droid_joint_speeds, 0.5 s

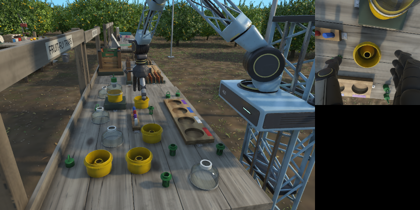R joints 19 43 -30 106 32 40 15, 546 -429 98, -1 0 -100, 14 -99 0, 149, tips 0 -87 176, 30 85 179, 0 85 179, -30 85 179. Torso joints 544. Base. Camera 570 778 518, -10 -92 -39, -99 10 1

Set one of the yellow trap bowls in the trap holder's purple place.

[0.01, 0.01, 0.01, 0.00, 0.01, -0.01, 0.00, 0.21, 0.000, 0.023, 0.001, 0.000, -0.021, 0.001, 0.000, -0.021, 0.001, 0.000, -0.021, 0.001, 0.000, 0.000, 0.000, 0.000]
